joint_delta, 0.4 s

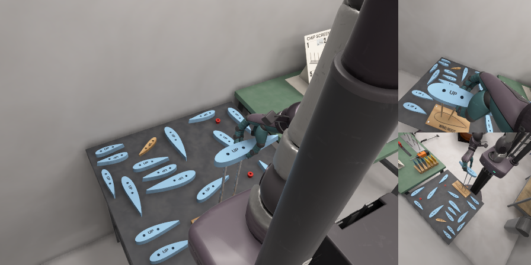R joints 64 14 11 144 78 39 -115, 305 -91 384, 2 35 -94, 100 -5 0, 37, tips 15 21 124, 23 73 125, 6 73 125, -10 42 56, -22 42 51. Torso joints 883. Base. Camera -154 333 1041, 61 -37 -71, -48 -88 4

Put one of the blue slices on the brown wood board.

R502566504494567479407486t502524494i499486497m499488496r500500500l501500501 B500500500
